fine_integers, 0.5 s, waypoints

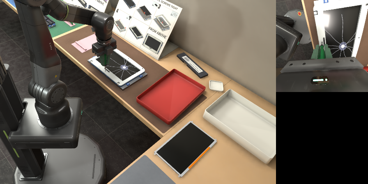R 289 217 84, -1 1 -100, 78 63 0, 17. Base. Camera 370 -765 900, 7 69 -72, 100 -4 5
28933,21701,8402,-13455,-28253,-87,1696,0,0,0

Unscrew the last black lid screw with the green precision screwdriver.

28920,21715,8426,-26697,-16381,-194,763,3,-2,1
